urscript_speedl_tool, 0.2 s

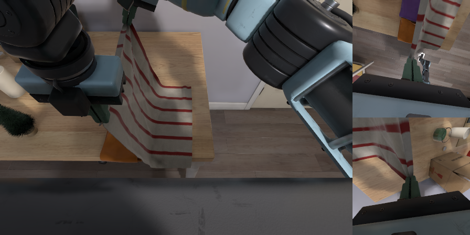R -136 265 487, -41 87 28, -91 -39 -13, 2. L -135 263 167, -7 100 6, 100 7 1, 2. Base. Head 0 58. Camera 1335, 0 85 53, 100 0 0

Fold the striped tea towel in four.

speedl(in_tool([0.000, 0.000, 0.000, 0.00, 0.00, 0.00]), a=5) # right
rq_move(255) # right
speedl(in_tool([0.000, 0.000, 0.000, 0.00, 0.00, 0.00]), a=5) # left
rq_move(255) # left
set_base([0.000, 0.000, 0.00])
set_head([0.00, 0.00])
